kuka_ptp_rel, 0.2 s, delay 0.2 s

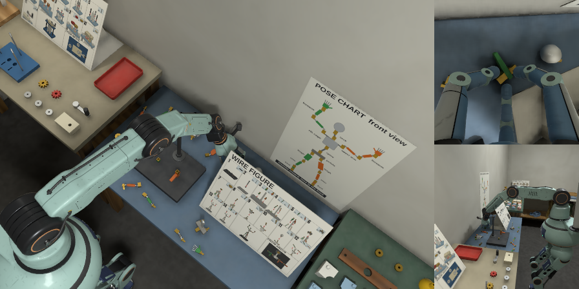R joints 11 77 54 -46 35 155, 643 -249 686, 17 -47 -86, -66 -70 26, 25, tips 0 -21 147, 18 10 146, -18 10 146. Torso joints 285. Base. Camera -41 -463 2192, 41 18 -89, 57 -82 9

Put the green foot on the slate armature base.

PTP_REL {A1 0.01, A2 0.18, A3 -0.14, A4 -0.03, A5 -0.03, A6 0.04}
GRIP(25.8)
